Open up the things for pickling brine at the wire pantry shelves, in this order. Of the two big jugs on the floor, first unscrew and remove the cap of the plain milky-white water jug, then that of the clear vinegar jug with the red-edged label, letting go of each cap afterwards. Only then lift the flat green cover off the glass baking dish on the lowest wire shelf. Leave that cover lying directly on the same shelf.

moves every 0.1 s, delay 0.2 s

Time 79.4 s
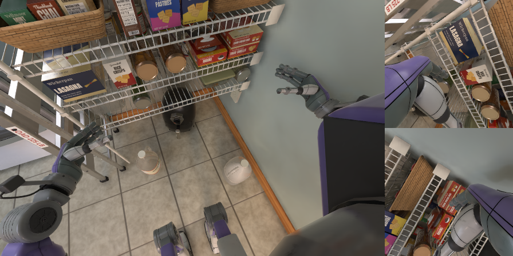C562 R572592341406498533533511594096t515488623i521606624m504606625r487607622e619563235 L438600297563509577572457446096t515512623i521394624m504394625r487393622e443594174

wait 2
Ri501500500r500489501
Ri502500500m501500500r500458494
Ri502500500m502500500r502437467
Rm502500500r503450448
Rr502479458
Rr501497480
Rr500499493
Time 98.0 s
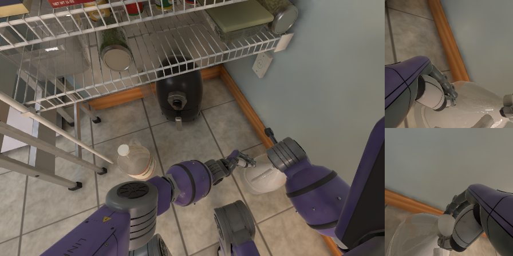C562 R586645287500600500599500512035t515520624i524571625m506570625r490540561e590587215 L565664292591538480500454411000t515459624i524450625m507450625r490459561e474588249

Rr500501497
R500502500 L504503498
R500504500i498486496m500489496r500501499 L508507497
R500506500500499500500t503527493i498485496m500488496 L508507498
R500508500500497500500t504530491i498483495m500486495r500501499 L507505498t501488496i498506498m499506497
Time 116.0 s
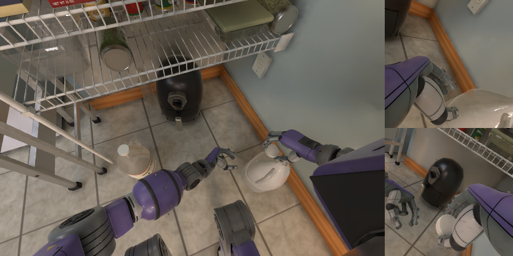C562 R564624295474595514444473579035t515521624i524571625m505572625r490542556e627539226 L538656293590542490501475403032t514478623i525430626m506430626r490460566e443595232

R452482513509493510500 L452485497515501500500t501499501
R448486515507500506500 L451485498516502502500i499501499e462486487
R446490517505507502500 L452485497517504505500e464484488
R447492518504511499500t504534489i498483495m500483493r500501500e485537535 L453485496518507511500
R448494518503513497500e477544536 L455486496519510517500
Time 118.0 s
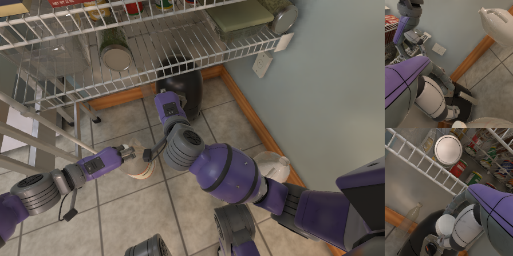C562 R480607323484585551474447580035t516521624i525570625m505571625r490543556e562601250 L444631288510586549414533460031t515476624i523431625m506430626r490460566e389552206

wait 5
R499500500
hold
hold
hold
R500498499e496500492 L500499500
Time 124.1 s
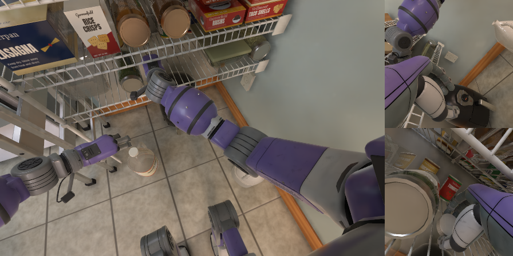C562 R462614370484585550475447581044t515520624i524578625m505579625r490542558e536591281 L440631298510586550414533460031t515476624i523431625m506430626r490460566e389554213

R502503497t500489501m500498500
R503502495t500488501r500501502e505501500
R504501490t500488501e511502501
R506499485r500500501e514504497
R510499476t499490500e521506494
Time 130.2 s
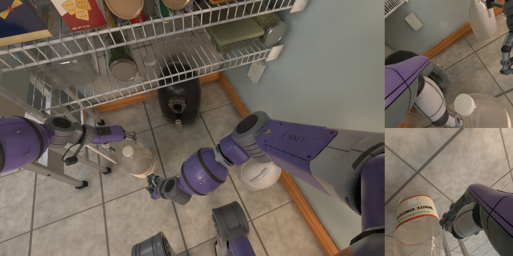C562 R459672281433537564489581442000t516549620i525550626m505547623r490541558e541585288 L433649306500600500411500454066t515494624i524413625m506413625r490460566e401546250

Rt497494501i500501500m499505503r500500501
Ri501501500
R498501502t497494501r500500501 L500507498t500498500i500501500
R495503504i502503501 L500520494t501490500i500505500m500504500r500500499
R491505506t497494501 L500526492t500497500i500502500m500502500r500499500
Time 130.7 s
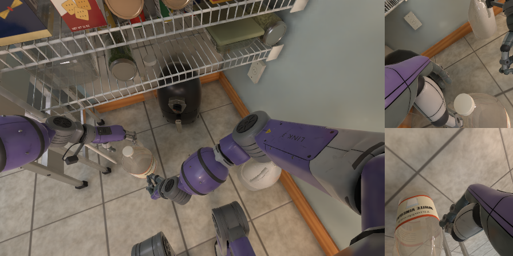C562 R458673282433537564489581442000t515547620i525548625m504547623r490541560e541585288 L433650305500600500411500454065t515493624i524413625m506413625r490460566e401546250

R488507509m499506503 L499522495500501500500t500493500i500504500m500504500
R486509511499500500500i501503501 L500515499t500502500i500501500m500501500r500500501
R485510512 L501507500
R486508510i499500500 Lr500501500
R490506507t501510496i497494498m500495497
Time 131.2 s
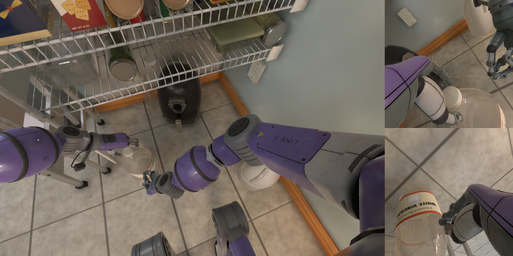C562 R452677287433537564489580441000t513543620i527552626m504552626r490541560e534586285 L434660303500600500411500455056t515488625i523417625m506416625r490460567e405555249

R494503505t503522490i495487494m500489493r500500499
Rt504526487i494486493m500486492r500501498
R499500501t502515494i497493497m502492496r500501497
Rt499500500i499501500m500498499
Rt496493503i500503501m498502501r500501498
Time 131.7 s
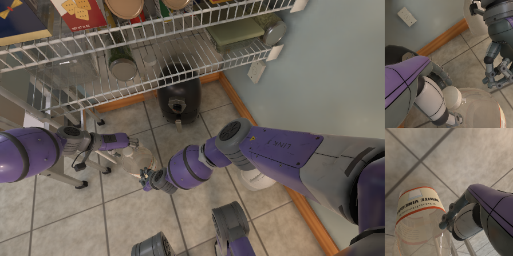C562 R449678289433537564489580441000t517555617i525545624m507548623r490542558e531586283 L434660303500600500411500455058t515489624i523417625m506416625r490460566e405555249

Rt497487505i501505502m501504503r500501498 Lt500495500i500505500m500505500
Ri501504502r499500500
Rr500499502 Li500505500m500505500
Rt496489503i501502500r500499503 Lt500496500i500505500m500505500
Rr500499503 Lt500496500i500505500m500505500
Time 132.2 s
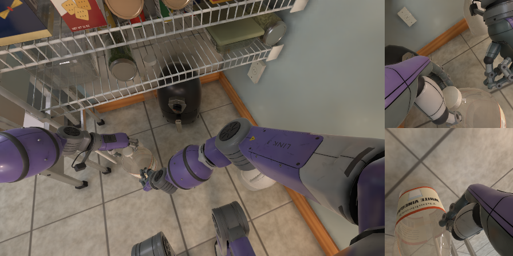C562 R449678289433537564489580441000t515553618i525549625m505549625r490543557e531586283 L433659303500600500411500455049t515485625i523422625m506421625r490460566e404555249

Lt500496500i500505500m500505500
Rt495490503 Lt500496500i500499500m500499500
Ri502503501m500504502 Lt500496500
Rt495490503i502504501 Lt500496500
Ri502504501 Lt500495500
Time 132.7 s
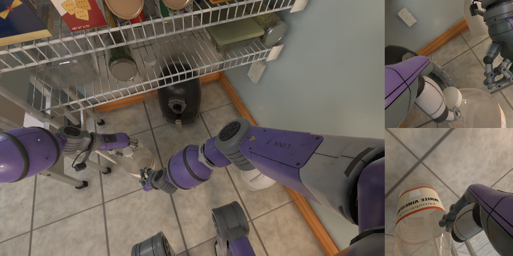C562 R449678289433537564489580441000t515551617i526548625m505548624r490542560e531586283 L434659303500600500411500455041t515479625i524423626m506423626r490460566e405555249

Ri502504501 Lt500499500i500501500m500501500
Rt494490503m499505502 Lt500488497i499507499m500507498r500499498
Lt502476492i499513497m500513496r500500497
Ri503505502 Lt503467488i499517496m500517495r500500497
Lr500500497
Li498517496m500517495r500500497
Ri500501500 Li497516497r500500497
Rt494482503i499501500m500504503r500499506 Lt502468488r500500497
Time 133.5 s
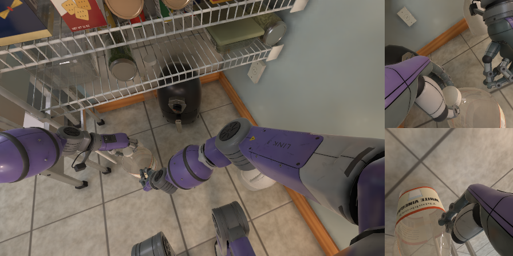C562 R449678289433537564489580441000t515549617i528552626m504547624r490542560e531586283 L433660303500600500411500455035t516475624i525426625m506424625r490460562e405555249

Rt496488502i498500500
Rt500492502m501500500r500499505 Lr500499497
Rt502497502i498499500m501499499
R500501500t502499502m501499499
R498505504t502501502i498499500 L500502501r500499499
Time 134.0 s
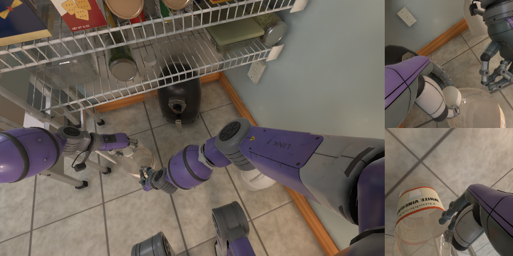C562 R449678289433537564489580441005t510532621i527553626m504552627r490540566e531586283 L434660303500600500411500455036t516475624i524426625m506424625r490459558e405555249

R495509507t502502501i499499500 L500505501
R494509507t502502501i499499500m501499500 L500506500500498500500
R496507505t502503501 L500507500500495501500r500499499
R498504503 L500507500500488501500
R498503504500500499500t502505500i500499500m500501500 L500507499500481500500
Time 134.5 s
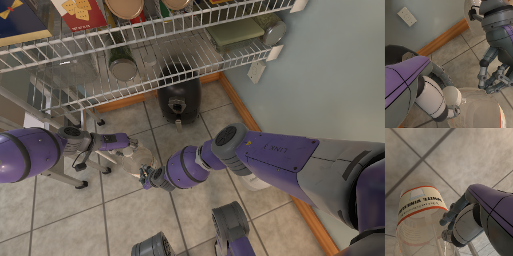C562 R447682291433537564489580441003t513533624i524551626m506549625r490540566e528587280 L433660304500600500412500453036t516476624i524426625m506425625r490458556e404555249

R498502504t502507500 L499507499500477500500
L499507499499476500500
Rt503510499i499500500 L498507499499483500500t510467488i498513497
Rt502512499m501500500
R498501501499499500500t501508498i499499499m500498499 Lt514468489m498518495
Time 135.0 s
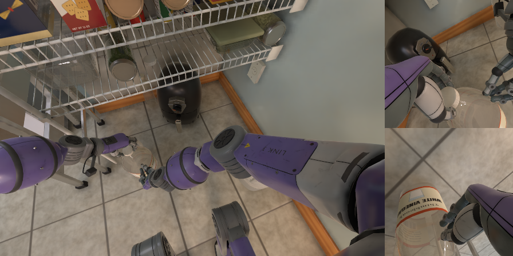C562 R447682292433537565489581442004t514531626i524549625m506550625r490540566e527588280 L434660304501600500433501426035t508475623i524428625m508424624r490457555e401554246

Rt502519493i498493497m499492496r500500498 L497506497
Rt502523490i498491495m499490494r500500497
R498500501t504530485i497488494m499488493 Lt513468488
Rt502520491i498494497m500493496r500500497 L497506497499493501500
R498501501t501512495i500498499m499498499r500500497e500502497 L499506499499481501500
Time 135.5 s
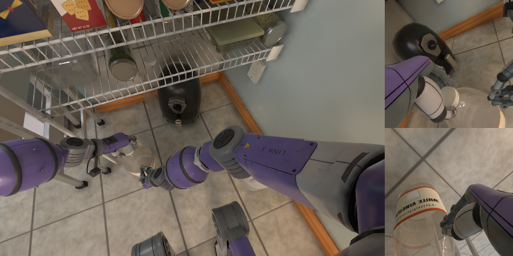C562 R447682292433538564489580441000t515541624i523546624m506547624r490540564e527587279 L434660304501600500435501424035t511475623i524427625m507423625r490457555e401554245

Rt500502499i503501500m499502501e501502496 L500506500499478501500
Rt499501499i502501500m499502501r500501497 L499506499499486501500t513468488m498519495
Rt500504498i500499499m499500500
R499500501t501517492i498492496m499493496 Lt504471489
Rt503528485i495486493m499487492r500501499
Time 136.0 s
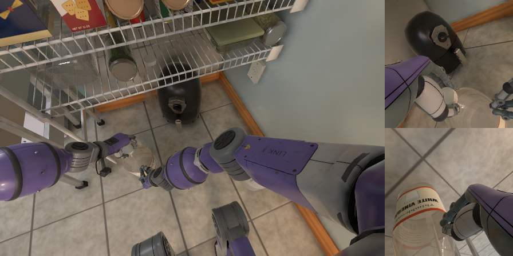C562 R446683292433538564489580441000t515541623i524550625m506549625r490541560e527588278 L435661305501600501453501412031t519472623i524430624m506423624r490457555e401554245

R500501500t504528485r500501498 L497505498499492501500
R499502501 L499505500499479501500
Rt503524487i494489495r500501498 L499505502499466501500t502472490
R499501500m498488493 L498505502499455501500t495475490i499511498m500518496e507512500
R500501500t502518491i495492496m499491495r500501498 L498504500499448500500i500507499m500515497e511517502
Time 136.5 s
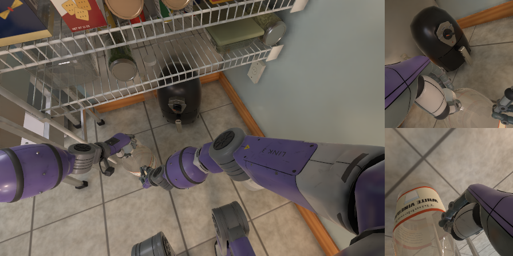C562 R446683292433538564489580441000t516547621i526547624m506547623r490542557e527588278 L436661305501600501471501404015t525461621i522437623m505427624r490457555e401555244

Rt501510495i496496498m498495497r500501498 L498503499499447500500t496492497i500508498m500511498e516521505
Rt500501499i497500500m500500501r500501498 L498503499499448500500t498493498i499510497m500510498
Rt500492502i499502501m502505502 L499503498499446500500t499492497i499511497m500508498e527524511
R499500502t500493502i500502501m501504502r500499502 L499504497499448501500t499491496i499512496m500508497
Rt499494502r500498504 L499504496499466501500t499490496i499513496m499509498
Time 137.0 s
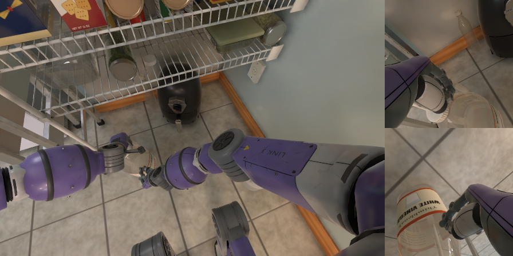C562 R446683292433538564489580441000t515549620i524548624m504545623r490544554e527588278 L435661308501600501562500422000t519446616i523440624m506442621r490457555e411566248

Rt499494501i501502501r500498504 L500504495t499490495
Rm500504502r500499503 Lt500489494i497514495m499509497
R500500500t498494501m500505503r500500502 L500500500500500500500t500488494i497515495m499509497
Rt498494501i501503501 Lt500489494
Ri501503501m499505503r500500501 Lt500489493m500507497
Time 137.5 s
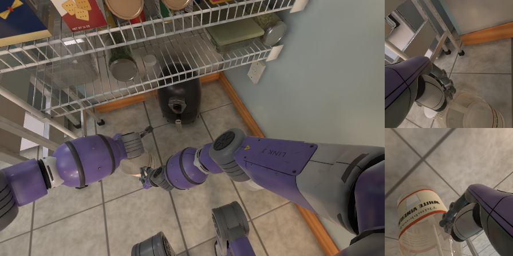C562 R447683292433538564489580441000t516547620i525549625m505545622r490542559e528588278 L435661308499600501588501452000t519445617i523440624m506445621r490457555e416569250

Rt497493501 Lt500488492m500507496
Ri502503501
Lt499489493i498514495m499506497
Lt498497497i499510497m499503499r500499498
Rm499506503 Lt497504501i500505499m500499501
Lt496512504i500501501m500495502r500499498
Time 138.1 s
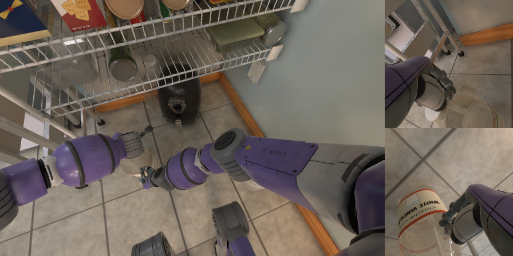C562 R447683291433538564489580441000t515545619i526549625m504545622r490542560e528588278 L435660309500600502588501452000t518445617i524440625m506448621r490457555e416569250

Ri501503501 Lt496514504i500498501m501494502r500500501
Rm500505503 Lt497511504r500501503
Ri499500500 Lt500499500i500502499m500501500r500502505
Rt501512496i497493497m500495497 Lt502483493i498510496m499509496
Rt503524490i495487494m500488493 Lt504473487i497515494m498514494r500500501
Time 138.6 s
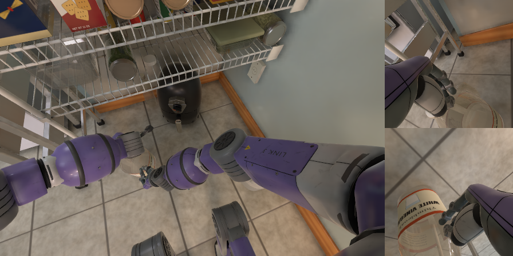C562 R447683292433538564489580441000t513541620i527552626m504550625r490542560e527588278 L435660309500600502588501452004t514460621i524440626m507442624r490457556e416569250

Rt504526488i495487494m499487492r500500498 Lr500499499
Rt501515493i497494497m498491495r500501497 Lt502490496i499506498m499507497r500499497
Rt499507497i498498500m496495498 Lt501499499i500502499m500502499
Rt499498500i499502501m497499500r500501498 Lt500507502i501498501m501498501r500499498
Rt499492502i499504501m502503502r500501498 Lt499510503i501496501m501496501
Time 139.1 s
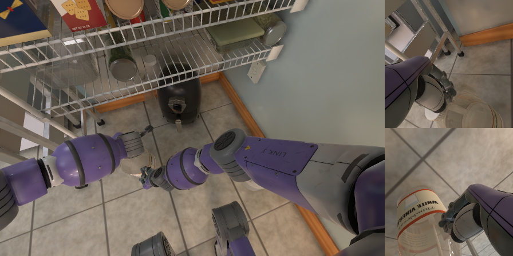C562 R447683291433538564489580441000t515548619i526546624m504549624r490542558e528588278 L435660309500600502588501452000t515449619i523445624m505445623r490457556e416569250

Rt499493502r500500499 Lr500500501
Rr500499502 Lt500499500i499501499m500502499r500502503
Ri501502501r500498503 Lt502483494i498509497m499509497r500502504
Rt499495501r500499503 Lt504473487i497515494m498513494r500501501
Lt503478489i498512495m499512494r500499499
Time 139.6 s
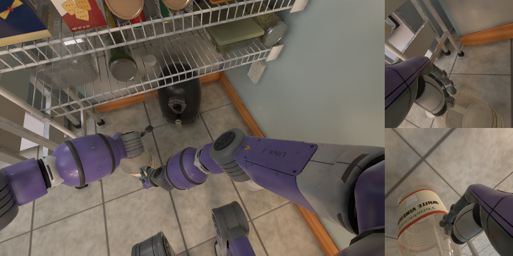C562 R447683292433538564489580441000t515545620i524548625m505548624r490542557e527588278 L435660309500600502588501452000t515456621i524443625m507443624r490458557e416569250

Rm499503501r500500502 Lt502489494i499507497m500507496r500499497
Lt501498499i499502500m500503499
Lt499506502i500498501m499499501r500499498
Rt500505499i499498499m500499500 Lt499510503i500497501m499497501
Rt501517493i497491496m500493496 Lm500498501r500500501
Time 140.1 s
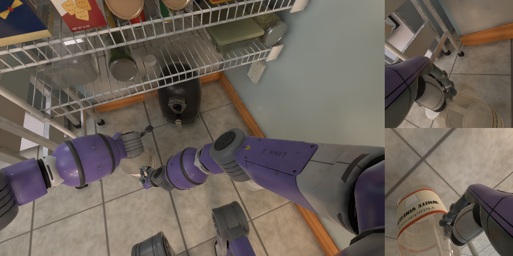C562 R447683292433538564489580441000t514541620i525550626m504549624r490542560e528588278 L435660309500600502588501452000t516450619i524444625m506444623r490457556e416569250

Rt503527486i495487493m499488493r500500498 Lr500501503
Rt502517492i498494497m500492496r500501497 Lt501489496i499506498m499505498r500502504
Rt501508496i500499499m498496498 Lt503476489i497512495m499511495r500501502
Rt500499499i502503501m497500500r500501497 Lt504474487i497514494m499513493r500500499
Rt500493502i502505502m502503502 Lt502485493i498509497m499509496r500499497
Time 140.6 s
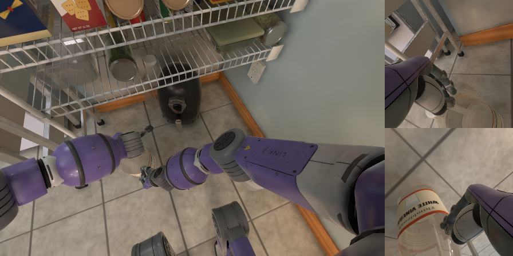C562 R447683292433538564489580441000t513546619i523546624m504549625r490542558e528588278 L435660309500600502588501452000t515453620i524444624m506443624r490458558e416569250

Rr500500499 L500502498t502492496i499505498m499505498r500500498
Rr500499502 L501502500t500509502i501493501m500493501r500501503
Rt499500500i499499500m500501501r500499503 L502501502t499534505i503476503m501479503r500501506
Rt500513494i497492497m500494497r500499503 L502501505t499545504i501471502m501469502r500501507
Rt503525488i495487494m499487492r500500501 L502500507i499476500m500472501r500501506
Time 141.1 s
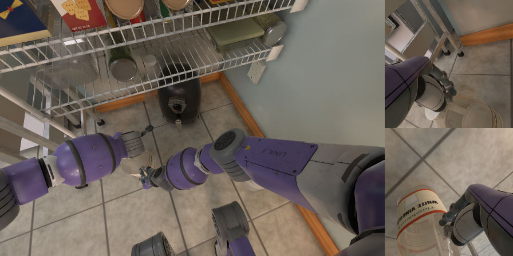C562 R447683292433538564489580441000t513540620i526551626m504550626r490542557e528588278 L436660310500600501588501452000t515453620i524441625m506441624r490459558e417570251

Rt503524489i496488494r500501498 L503499508m499480499r500501504
Rt501514494i497495497m498492495 L504496508m500495499
Rt500505497i498501500m496496497r500501498 L503493506m500502500
Rt499496501i499504502m496499500r500501498 L502489503t501500501
Rt500493502i500504502m500501501 L500484500t501499501i500501499m500503500
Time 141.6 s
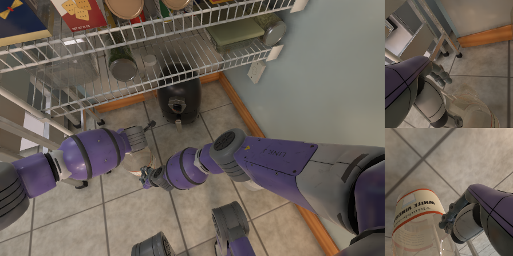C562 R447683292433538564489580441000t514546619i525545623m506551626r490543557e527588278 L437659314500600501588501452069t514495623i524412626m506409625r490460566e419569253

Rr500499501 L498483497500507500500e484486497
Rt500496501r500499503 L497486496499526500500e474480491
Rt501508497i499495498m500495497r500498504 L496490496498541500500e468476485
Rt503521492i497489495m500489494r500499502 L496491495498546500500e468474482
Rt504528487i496486493m499486491r500500499 L497493495499547499500e472474483
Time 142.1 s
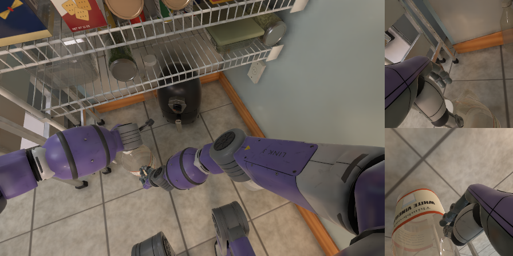C562 R447683292433538564489580441000t513540621i524550626m504551626r490542558e527588278 L437651313500600500572501431066t515494624i524413625m506413625r490460566e408561250

Rt503519492i496491496m501490494r500501497 L496496495500549499500e477475486
Rt501508496i500494498m500495497 L496499495500548499500e484476493
Rt499501499i504496499m496499500r500501498 L496500495500548499500e491475503
Rt498494500i501501500m497502501r500501498 L496500495500547499500e499475514
Rt499493501r500501500 L496500495500548500500
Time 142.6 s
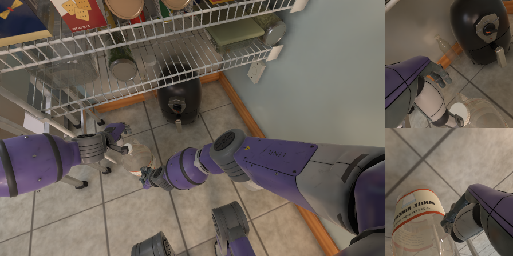C562 R447683292433538564489580441000t515547620i525549625m506549624r490542557e527588278 L435649310500600499491499400066t515494624i524413625m506413625r490460566e398547245

Rr500499502 L496500496500548500500
Rr500499504 L496500496500549500500e515496521
Rr500499503 L496500496499540500500e513505513
Rr500499502 L497501497498522500500e508505506
Rm501499500r500499501
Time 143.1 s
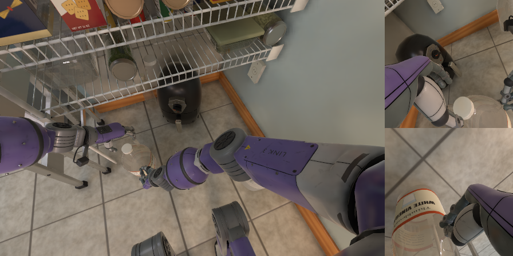C562 R447683292433538564489580441000t513541620i524547625m504551626r490542558e527588278 L433648308500600501417501444066t515494624i524413625m506413625r490460566e403542254

Rt501500500i501503501 L500500500
Rr500500501
R500497501m500499499 L500504500500497500500t500496500i500504500m500504500
R502489502t501500501 L499515499500491500500t500493500m500503500
R503485502m500499499 L499523498501488500500t500499500i500502500m500501500e499522489
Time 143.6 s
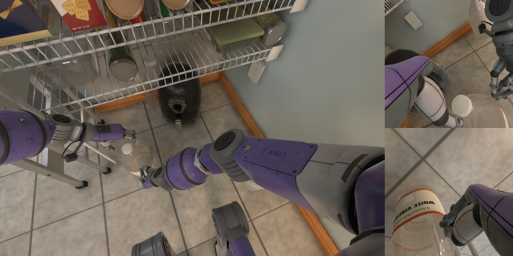C562 R447683292433538564489580441000t514541620i524548625m505550626r490541560e528588278 L433649307500600500411500454066t515494624i524413625m506413625r490460566e404543255

R502490502i500501500 L499525499501492500500t500496500i500503500m500502500e503525491
Rt500501500m500498499 L499519500500497501500t500501500i500500501m500501500e506519496
L501510500e504509499
Lt500501500i500499500e500502499
hold
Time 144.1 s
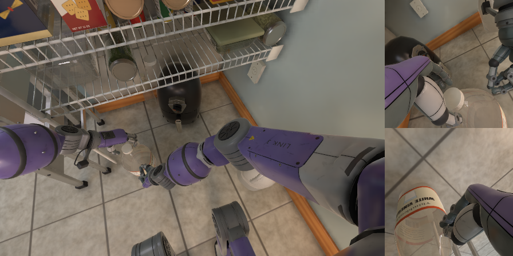C562 R447679292433538564489580441000t513540621i524547625m505550625r490541560e530586283 L432659307500600499418499443057t515489624i524417626m506416625r490460566e405553252

hold
Lt500496500i500504500m500504500
Lt500495500i500505500m500505500
Rt501502500 Lt500495500i500505500m500505500
Ri500502501 Lt500496500i500505500m500505500
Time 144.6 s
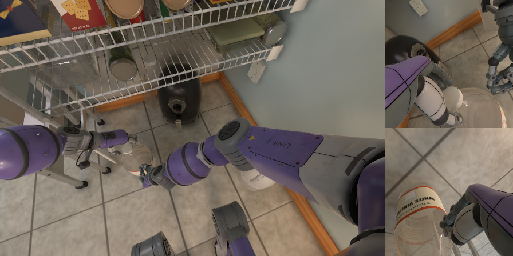C562 R447678292433538564489580441000t513540621i523547624m505550625r490541560e530586283 L432659307499600500418499443052t515487624i524420625m506419625r490460566e405553252

Lt500496500i500505500m500505500
Lt500496500i500505500m500505500
Lt500496500i500505500m500505500
Ri500499500 Lt500496500i499500500m501500500
Lt500496500i500499500m500499500
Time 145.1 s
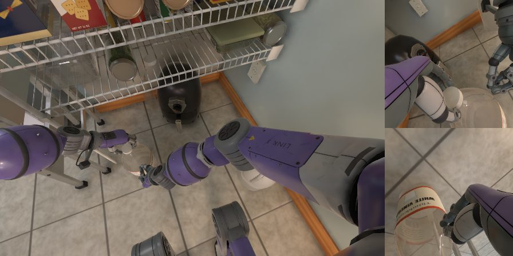C562 R447678292433538564489580441000t514541621i524549625m505550625r490541560e530586283 L432659307500600500418499443040t515481624i524426626m506426626r490460566e405553252

Lt500491498i499506499m500505498
Lt501479495i499514497m499513496r500500497
Lt503469490i498520495m500519494
Lt503469489r500500497
Lt503468489r500500497
Lm499517494
Rt500502500 Lr500500497
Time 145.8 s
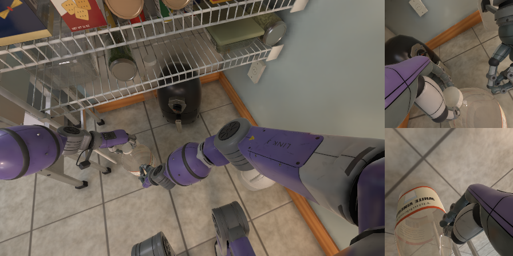C562 R447678292433538564489580441000t514541621i524549625m505550625r490541560e530586283 L432659307500600500418499443035t515478624i524428625m506427625r490460562e405553252

hold
R499502502 L499500500i498518495r500499497
R496506505 L499502500
R494509507 L500504500500499500500
R495507506 L500505500500497500500r500499499
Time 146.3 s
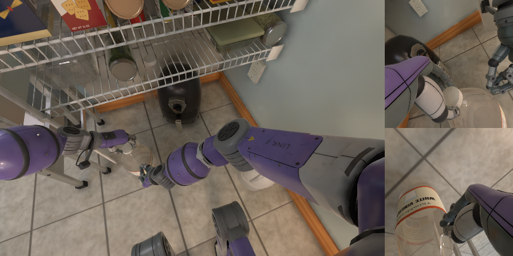C562 R447680293433538564489580441000t514542622i524549625m505550625r490541560e529586282 L432660307500600500418500443035t515477624i525428625m505427625r490459558e405553252

R498505503 L499506499500493500500
L499505499500485500500
L500505499500478500500t504467489i497517496m500516495r500499499
Rt502511497i499497499m500494497 L499505499500475500500
Rt504522491i497491496m500488493 L499505499500477500500t511467489m500517495r500499499
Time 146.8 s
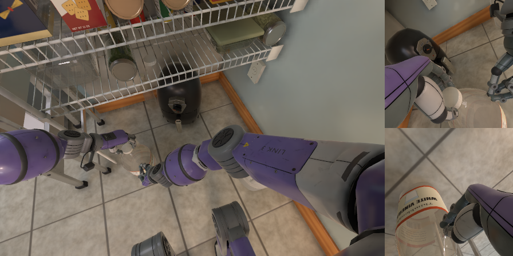C562 R445682295433538564489580441000t513541622i523547625m505550625r490541560e526587280 L433660307500600500431500427035t510478624i525430625m506428625r490458556e403553249

Rt505529485i496487493m499484490r500501498 L498505499500486500500
Rt505527486r500501497 Lt518467489m499519494
Rt506524488i496487493m502487492
Ri498486493r500501498 L498505499499498501500t520467489
Rt503518491i498489495m499489494r500501498
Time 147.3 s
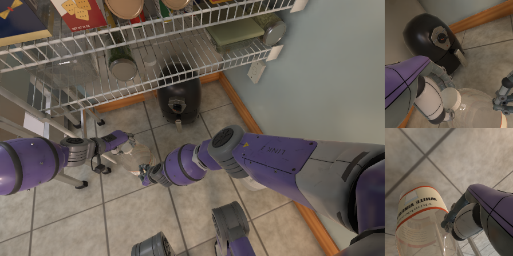C562 R445682295433538564489580441000t514548621i522548625m505549625r490542558e526587280 L433660307501600501447501415034t506477623i526430625m508427625r490457556e401553246

Rt501509495i498494498m500493496r500501498 Lt519466488
Rt499501498i500499500m498497499r500501498 L499505498500494500500
Rt498495500i500502500m497501500r500501498 L501507497500484500500t516466488i495517495m498518494
Ri501502501r500499501 L503507495499481500500
Rt499496501m500502501r500498503 L504507495499489500500t506467489i497519495m500515495
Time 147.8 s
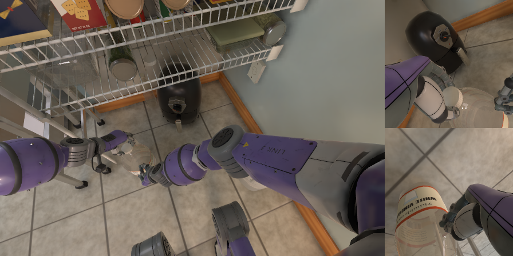C562 R445682295433538564489580441000t514546621i524548625m505549625r490544555e526587280 L432660308499600501457501410035t519478624i524428625m506429625r490457556e401554245

Rt499496501i501502501r500498504 L505507495499496499500
Rr500499503 Lt500468489
Rr500499502
L504506495499499499500t499470490i498519495m501513495
Rr500500501 L503504497499494499500t498472491i498518495m501512496
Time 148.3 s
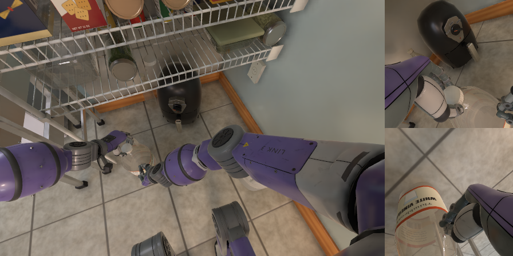C562 R445682295433538564489580441000t514545621i525548625m505549625r490542559e526587280 L432660307499600501466501406034t522477624i523427625m505429625r490457556e400555244

Ri501503501 L502503498499487500500t498473492i498518496
L502502499499478500500t499474492i499517496
L502502499499469499500t500474492m501512496
Rt499496500m499502501 L502502498500463499500i498516496
L502501498500460500500i498515496e511520497
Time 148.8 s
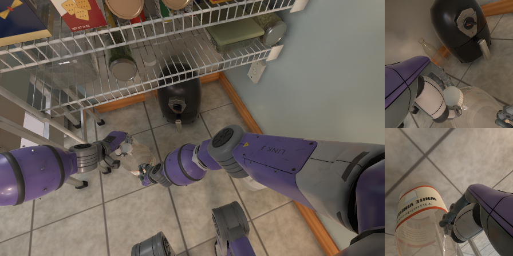C562 R445682295433538564489580441000t514544621i524548625m505550625r490541560e526587280 L432660307500600500499500400035t518478624i524428625m505429625r490457556e400558240

L502501499500457500500t501475493
L502501499500456500500e520520509
Rt500499501 L502501499500456500500
Rt500502500i501502501m500499500r500500501 L502501499500456500500e526518514
Rt501514494i499495498m500494496 L502501499500457500500
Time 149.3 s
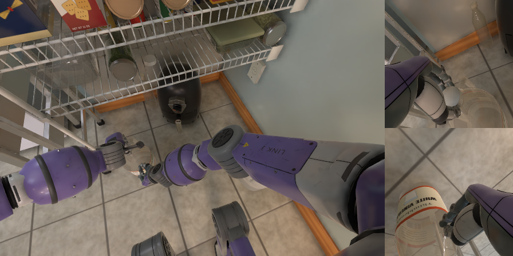C562 R445682295433538564489580441000t513541620i524548625m504550626r490541560e526587279 L432660307500600501570500429035t516478624i525428625m506428625r490457556e409569242

Rt502521490i498492496m500490494r500500498 L502500499499459500500
Rt501511496i499496499m500494497 L502499499499461500500e528512515
R499500502t500499501i500502501m502500500r500501497 L502499499500468500500
Rt499490504i501506502m502504502r500501497 L502500499500483500500
Rr500501499 L502500499499495500500
